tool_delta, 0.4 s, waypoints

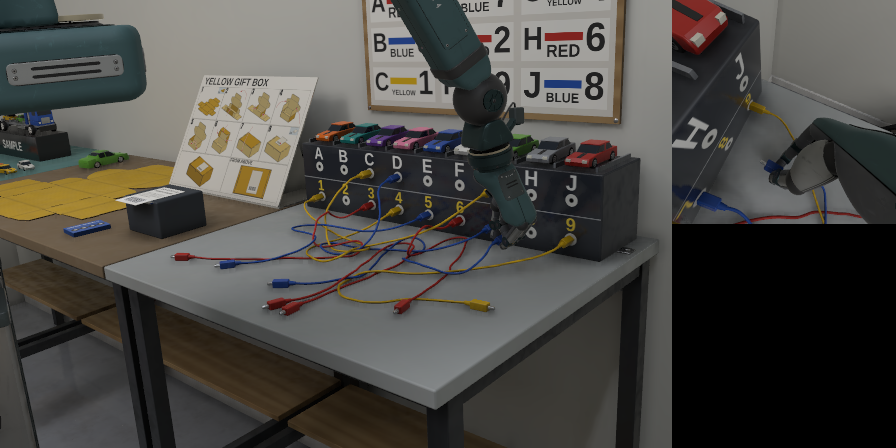R 236 363 1098, -13 80 59, 47 57 -67, 0, tips 15 37 125, 16 58 126, 7 45 63. Base. Camera 407, -2 28 96, 100 7 0

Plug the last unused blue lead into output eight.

R539507517501498503500t503528488i506472487m500500501 B500500500
